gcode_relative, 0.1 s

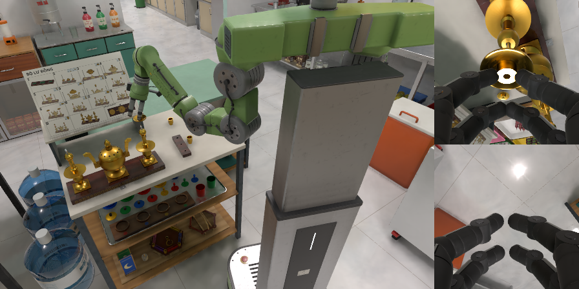R 387 -465 206, 22 -10 -97, 42 91 0, 3, tips 19 -10 146, 18 10 146, -18 10 147, -18 -10 147. L 396 552 282, 3 34 -94, -100 10 1, 15, tips 19 15 146, 18 -16 147, -18 -6 144, -18 6 144. Base. Camera -675 404 901, 78 -14 -61, -20 -98 -3

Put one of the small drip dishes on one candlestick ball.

T1 G91 G1 X0.3 Y0.1 Z-0.1 A0.0 B0.0 C0.0 S3.6
T2 G91 G1 X0.2 Y-0.1 Z-4.9 A0.0 B0.0 C0.0 S0.0
